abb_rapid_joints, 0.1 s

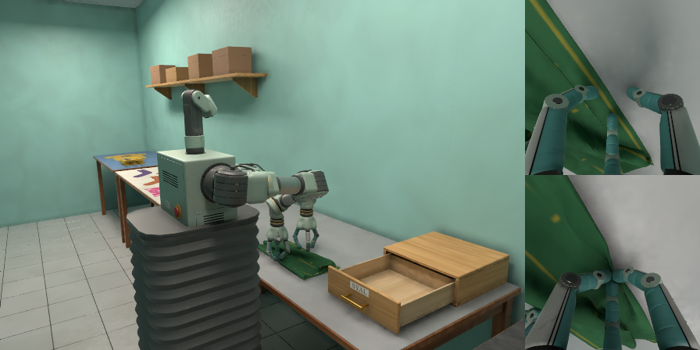R joints 84 -6 -118 87 -116 74 136, 409 95 14, 0 0 -100, -50 87 0, 0, tips 0 -9 143, 7 3 142, -7 3 142. L joints 77 18 -101 66 -120 84 26, 583 119 18, 0 0 -100, 100 0 0, 47, tips 0 32 147, 27 -16 146, -27 -16 146. Torso joints 410. Base. Camera -449 -1204 691, 51 84 -20, 85 -52 -3
T_ROB_R: MoveAbsJ [84.0,-5.8,-117.9,87.1,-116.3,73.6,135.6], vmax, fine, tool0;
T_ROB_R: g_MoveTo 0.5;
T_ROB_R: Set_thumb [0.0,-9.4,142.9];
T_ROB_R: Set_index [7.2,3.2,141.9];
T_ROB_R: Set_middle [-6.6,3.3,141.7];
T_ROB_L: MoveAbsJ [77.1,17.8,-101.1,65.8,-119.9,84.4,25.8], vmax, fine, tool0;
T_ROB_L: g_MoveTo 47.2;
T_ROB_L: Set_thumb [0.0,31.7,146.9];
T_ROB_L: Set_index [27.4,-15.6,146.2];
T_ROB_L: Set_middle [-27.3,-16.0,146.2];
Set_torso [410.1];
Set_base [0.0,0.0,0.0];

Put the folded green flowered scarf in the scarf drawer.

T_ROB_R: g_MoveTo 26.2;
T_ROB_R: Set_thumb [0.0,14.2,126.7];
T_ROB_R: Set_index [-21.8,-12.8,115.8];
T_ROB_R: Set_middle [21.3,-12.7,116.5];
T_ROB_L: MoveAbsJ [77.4,18.0,-101.2,66.3,-119.9,84.6,26.0], vmax, fine, tool0;
T_ROB_L: g_MoveTo 47.6;
T_ROB_L: Set_thumb [0.0,32.0,147.1];
T_ROB_L: Set_index [27.6,-15.6,146.1];
T_ROB_L: Set_middle [-27.1,-16.0,146.2];
